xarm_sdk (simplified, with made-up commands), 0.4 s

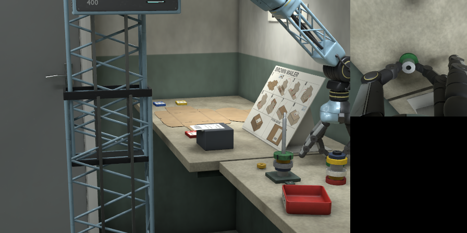R 400 695 41, 0 0 -100, -43 -90 0, 29, tips 0 -27 175, 30 107 171, 0 25 177, -30 101 174. Base. Camera 1917 -150 511, -96 20 -20, 20 98 -1
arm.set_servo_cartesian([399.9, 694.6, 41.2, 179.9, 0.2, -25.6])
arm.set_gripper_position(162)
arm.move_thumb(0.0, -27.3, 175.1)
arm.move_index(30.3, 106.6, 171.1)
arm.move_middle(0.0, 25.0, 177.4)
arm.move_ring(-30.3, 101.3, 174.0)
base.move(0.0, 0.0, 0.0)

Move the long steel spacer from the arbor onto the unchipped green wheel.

arm.set_servo_cartesian([400.2, 694.6, 40.0, 179.9, 0.2, -25.7])
arm.set_gripper_position(172)
arm.move_thumb(0.0, -28.3, 175.2)
arm.move_index(30.3, 106.5, 171.2)
arm.move_middle(0.0, 26.1, 177.5)
arm.move_ring(-30.3, 101.0, 174.1)
base.move(0.2, 0.0, 0.0)
